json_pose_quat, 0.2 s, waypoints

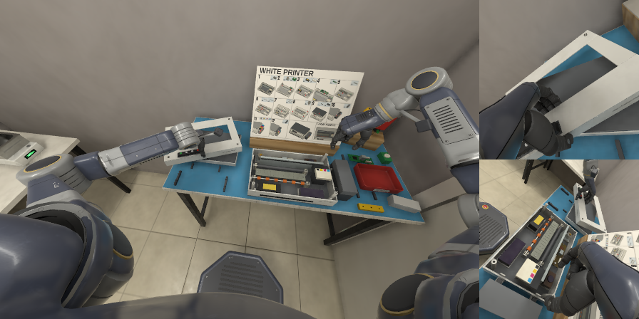R 530 -298 1009, -1 -11 -99, 0 99 -11, 35, tips 15 12 124, 15 81 125, 7 44 74, -10 40 65, -22 39 59. L 543 241 887, 4 -5 -100, -93 -37 -2, 46, tips 16 -16 124, 21 -78 125, 4 -76 125, -13 -79 121, -28 -74 109. Base. Camera 108 11 1431, 59 9 -80, 15 -99 0
{"right": {"position": [0.530, -0.298, 1.009], "rotation": [0.004, 0.002, -0.999, 0.054], "gripper": 0.035, "thumb": [0.015, 0.012, 0.124], "index": [0.015, 0.081, 0.125], "middle": [0.007, 0.044, 0.074], "ring": [-0.010, 0.040, 0.065], "little": [-0.022, 0.039, 0.059]}, "left": {"position": [0.543, 0.241, 0.887], "rotation": [0.008, 0.827, -0.561, 0.030], "gripper": 0.046, "thumb": [0.016, -0.016, 0.124], "index": [0.021, -0.078, 0.125], "middle": [0.004, -0.076, 0.125], "ring": [-0.013, -0.079, 0.121], "little": [-0.028, -0.074, 0.109]}, "base": [0.000, 0.000, 0.000]}

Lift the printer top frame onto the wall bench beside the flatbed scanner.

{"right": {"middle": [0.007, 0.044, 0.075], "ring": [-0.010, 0.040, 0.066], "little": [-0.021, 0.039, 0.058]}, "left": {"position": [0.544, 0.240, 0.890], "rotation": [0.005, 0.827, -0.561, 0.033], "gripper": 0.031, "thumb": [0.016, -0.035, 0.121], "index": [0.021, -0.066, 0.123], "middle": [0.004, -0.072, 0.124], "ring": [-0.013, -0.076, 0.121]}}
